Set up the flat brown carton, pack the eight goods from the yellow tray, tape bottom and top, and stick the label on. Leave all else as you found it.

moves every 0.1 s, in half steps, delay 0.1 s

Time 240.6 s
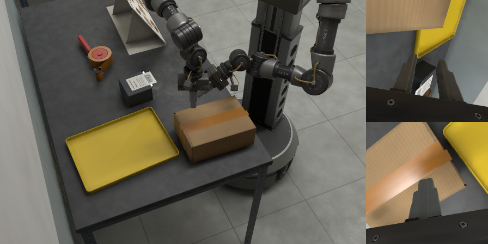C551 R509806523499597476400500505000e481728587 L512819551420553473450415483030e627789535

B500500423
B499500426
L500498500 B499500429
B500500438
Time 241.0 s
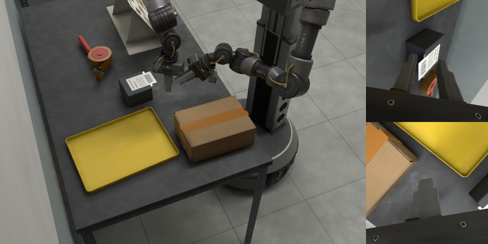C551 R486806544494597477404500526000e473728614 L495819572416553491447415494030e604789530

B500500449
B500500463
R503500497 L503500497 B500500477
hold
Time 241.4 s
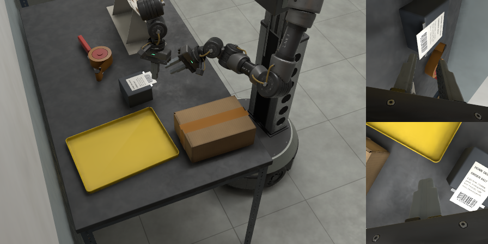C551 R474806561491597478408500540000e470728634 L486819587415553503447415502030e585789530

R503498497 L503500497
hold
hold
R500500500
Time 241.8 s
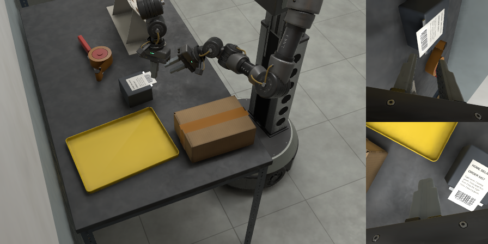C551 R474806561490597478408500540000e471728634 L487819586415553503447415502030e585789530

hold
hold
L500502500501500502500
L494510500501500515500
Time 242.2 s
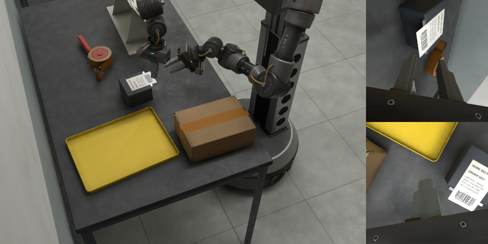C551 R474806561490597478408500540000e471728634 L487819586415553503447415502030e585789530

L487522501502500532500
L479536502501500553500
L477546500501502568500e519532561
L478556500502502566500e503532580
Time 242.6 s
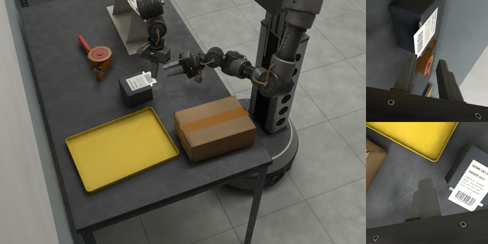C551 R474806561490597478408500540000e471728634 L483825586403525504475403501030e589793537

L478558500501502553500e487528593
L471544503502502532500
L463522504499502513495
L458504503499500503500
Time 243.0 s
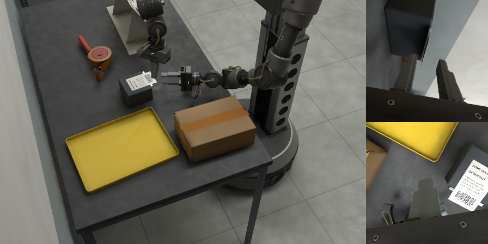C551 R474806561490597478408500540000e471728634 L477834587400500506500400500030e586797552

L462502502500500500490
L464500501
L466500500499500498480
L477500502
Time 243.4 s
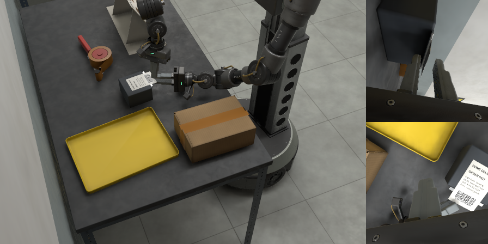C551 R474806561490597478408500540000e471728634 L470834587400500506500400500006e580796556

hold
hold
hold
hold
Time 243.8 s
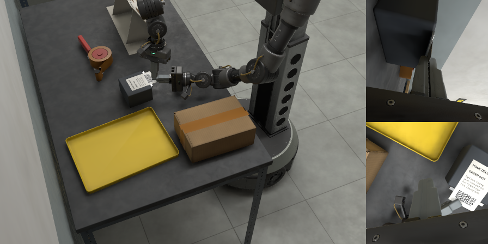C551 R475806561490597478408500540000e471728634 L469834587400500506500400500000e580796556

R497486499e497480497 L504484499
R496472500e493462498 L511466500
R496454500e490444497 L515446501500504500500
R500444500e492440497 L518432497502510499500
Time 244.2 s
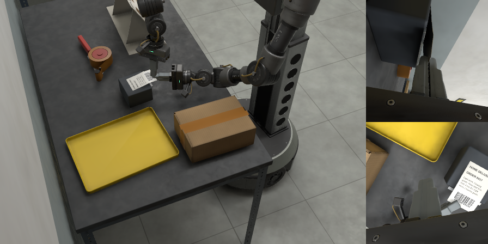C551 R474802561490597478408500540000e470722634 L471828587400501506499400500000e582795550

R501430502e492434501 L524428474501524497500
R501430502e494430500 L537432445502538493500e522432335
R499480503e498466501 L550446412501548491500e531406314
R500538500e501512497 L560460395501552491500e540394326
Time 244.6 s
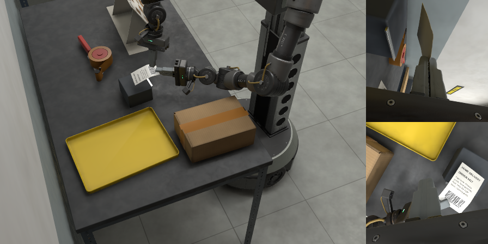C551 R474791561490597477408500540000e468710634 L477815578404504527496400500000e586784523

R500570500 L566472387501552491500e544390354
R498564501 L570478392501550491500e543394383
R499550503 L566484416503546490500e531412415
R500536504 L558492445501540491500
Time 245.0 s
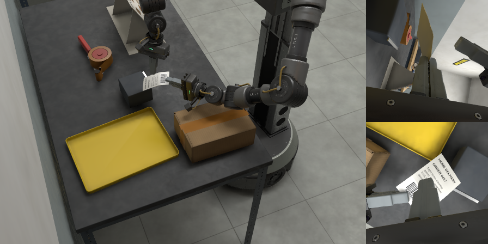C551 R474802561491597478408500540000e469716633 L488811560416509553491400502000e592769503

R503520501 L537498473
L515500490501510497500
R500502500 L504502499502504499500
hold
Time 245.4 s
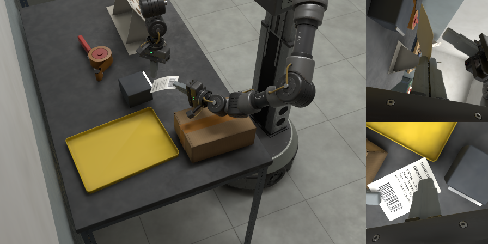C551 R474806561490597478408500540000e470720633 L495810555424511564488401502000e595760495

hold
hold
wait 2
B500500507
B499500521
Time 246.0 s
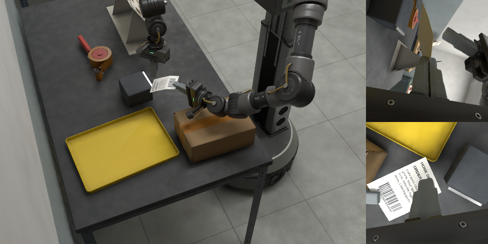C551 R474806561490597478408500540000e470720633 L495810555424511565488401502000e595760495

B499500537
R505498496500498500500 B499500550
L505500496 B499500561
B498500571
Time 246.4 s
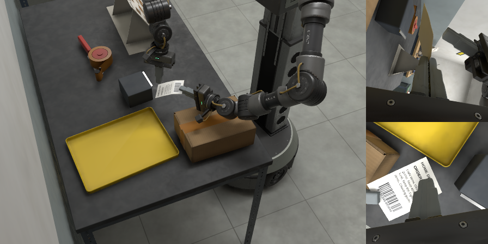C551 R483806548493597477404500529000e472720616 L505810544418511556488401501000e615760497

R502500499 B498500575
L503498501 B498500576
B498500574
B498500569
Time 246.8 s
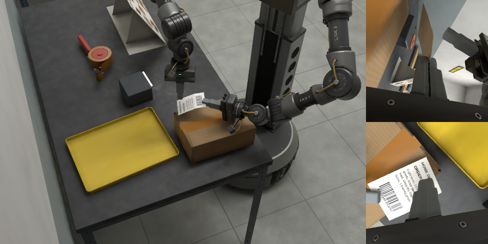C551 R506806526498597476400500507000e480720591 L528810527408511537488401498000e645760505

B498500563
B499500551
L496500501 B499500538
R496498501 B499500523
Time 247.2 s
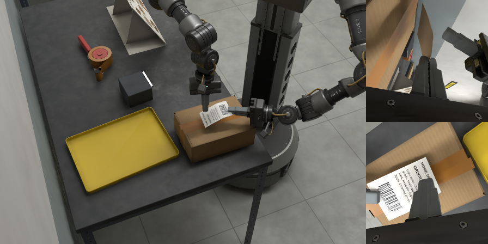C551 R527806513502597476400500490000e490720574 L549810518403511521488401496000e666760514

R494500502 L494500502 B500500510
L494498502
R496500501
L498500501
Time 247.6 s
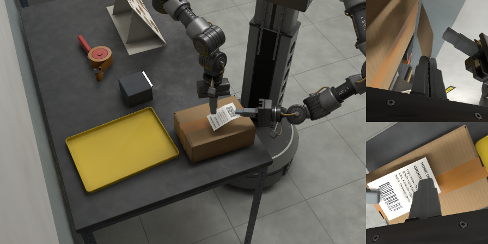C551 R530806512503597476401500488000e490720572 L551810517402511518488401496000e668760516

hold
hold
hold
hold
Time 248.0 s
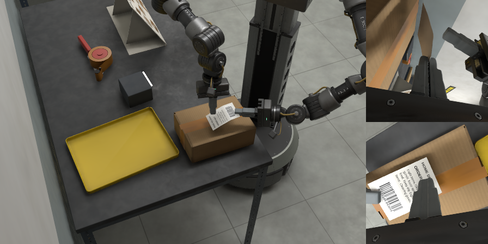C551 R530806512503597476401500488000e490720572 L551810517402511518488401496000e667760516

R505526492 L505526492500498500500
R513552484500498500500 L511552485
R517576483 L515566483500496500500
R513576484 L511556485
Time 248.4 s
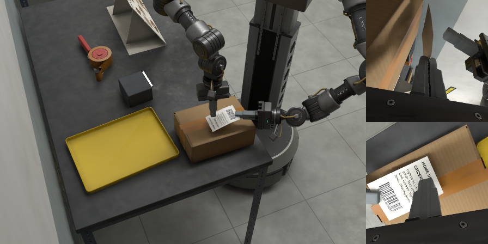C551 R531812510504597476401500487000e495725571 L552817515402511517489401496000e666765518

R508568493500498500500 L506538493
R501550497 L499516498
R498536501
R500524500498500501500
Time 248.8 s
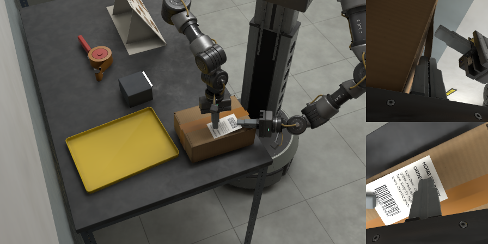C551 R533824508504597477401500486000e499733571 L553823514402510516489401496000e664768520

hold
hold
R501506502
hold
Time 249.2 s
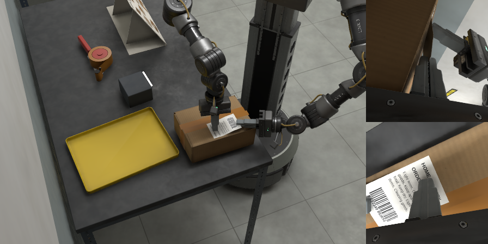C551 R533826508503597476401500486000e499733571 L553823514402511516489401496000e664768520

hold
L502498499500500500512
R500508500 L502496499
hold
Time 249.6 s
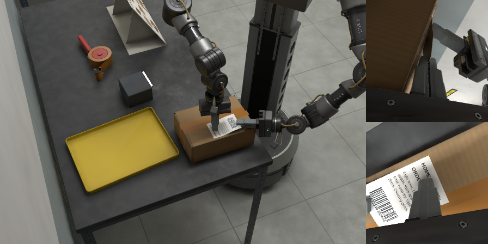C551 R533826508503597476401500486000e499733571 L553823514402511516489401496001e664768520

hold
hold
L504504499
L514500497
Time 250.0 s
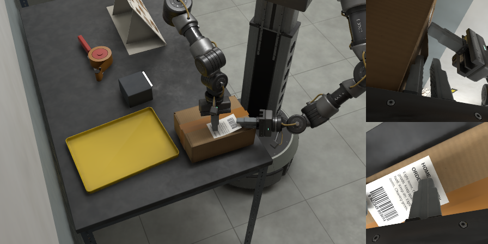C551 R533826508503597476401500486000e499733571 L553822514402510516489401496011e665767520

L532498494
L554496490
L565492490e546476497
L556482489
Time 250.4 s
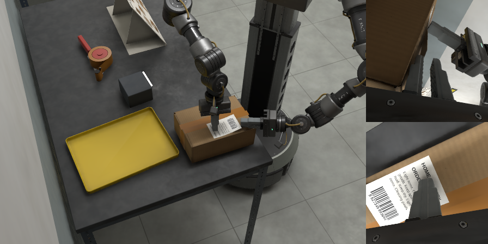C551 R533826508503597476401500486000e499734571 L560822513402511516488401496012e671765520

R503506501 L538474494
R512496504 L536462493
R525488510 L542450492
R544488515e512490493 L550442491
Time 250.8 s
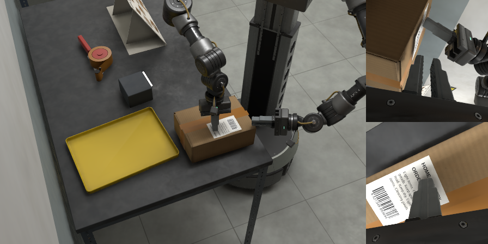C551 R534826509503597476401500486000e500733571 L569816511402511516488401496012e680758519

R555496520 L549444494
R543508516 L542454497
R518516508 L530464495
R501514502 L514480497
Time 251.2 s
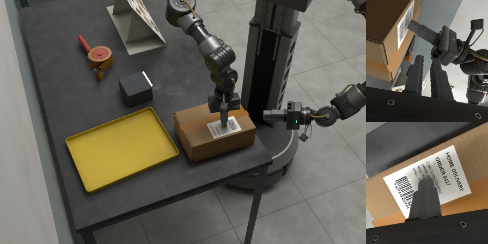C551 R542825511503597476401500486000e503734570 L578806510402511516488401496012e689750519

R501506502
R510496505
R523488508 L500502500
R544488515
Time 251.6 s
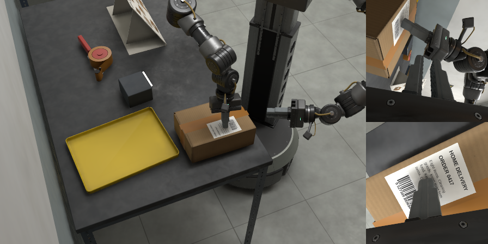C551 R543826512503597476401500486000e503734570 L579804509402511516488401496012e689749519

R555496520
R541510516
R516516507 L500500500
hold
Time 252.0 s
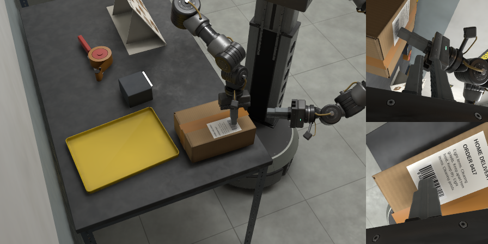C551 R552825515503597476401500486000e507735569 L579804510402511516489401496012e690749519

R500506500
hold
hold
R498486501500500500510 L502484499500500500505
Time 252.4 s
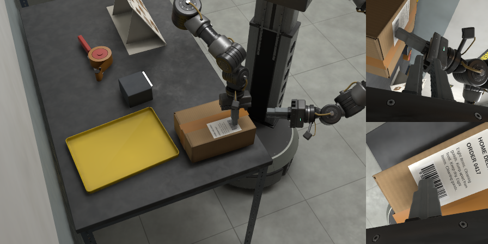C551 R552826515503597476401500486000e507735569 L579804510402511516489401496012e689749519

R499464503500500500525 L506466498500500500521
R499440503e483458494 L516454496
R498432507500500500540 L527454498500500500524
R499426509500500500533 L535454497
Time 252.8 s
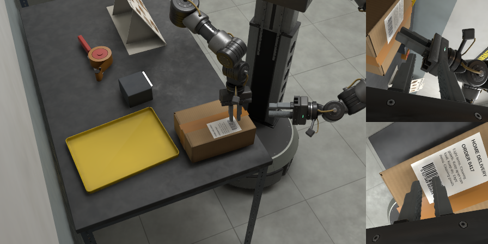C551 R552817515503597476401500486032e505729568 L582797509402511516488401496047e694744519

R499428509502500499538 L537456496500500500523
R498428507 L536456493
R497432508500500500520 L532458494500500500512e528462506
R498442507e490450497 L526466496
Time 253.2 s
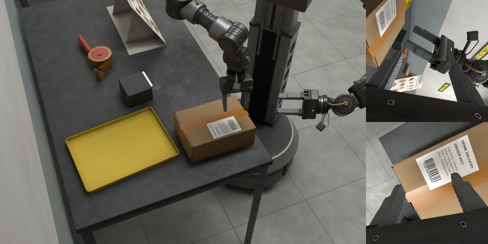C551 R551803517503597476401500486081e501721568 L589789508402511516488401496080e701737521

R498458507e498444494 L519476499
R499476503 L511486500
hold
hold
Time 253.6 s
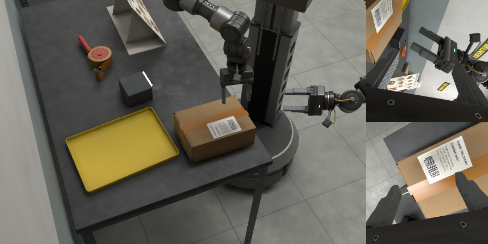C551 R551797518503597475401500486081e501714567 L592785508402511516488401496080e704734522

hold
hold
hold
R501500502
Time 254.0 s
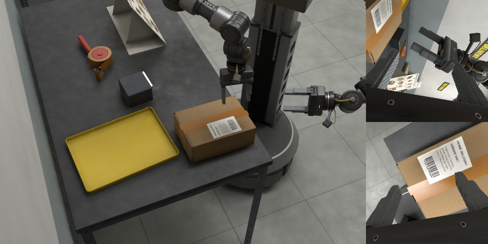C551 R551797518503597476401500486081e501714567 L591785507402511516488401496080e704734522

R501500502 L500500500
hold
hold
hold
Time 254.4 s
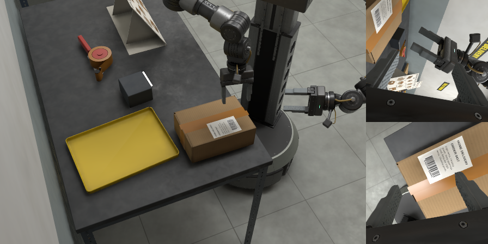C551 R551797518503597476401500486081e501714567 L592786507402511516488401496080e704734522

hold
hold
hold
hold
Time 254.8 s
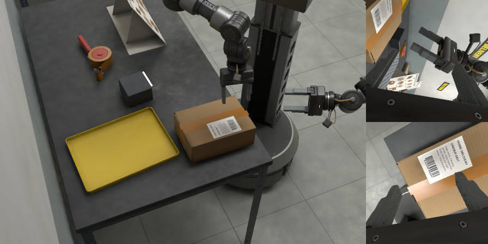C551 R551797518503597476401500486081e501714567 L592786507402511516488401496080e704734522

hold
hold
hold
hold
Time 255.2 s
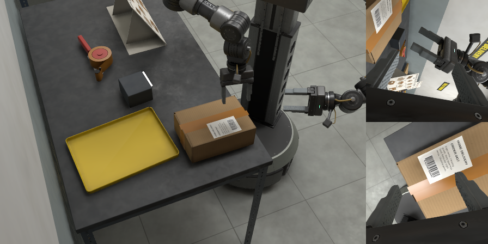C551 R551797518503597476401500486081e501714567 L592786507402511516488401496080e704734522

done
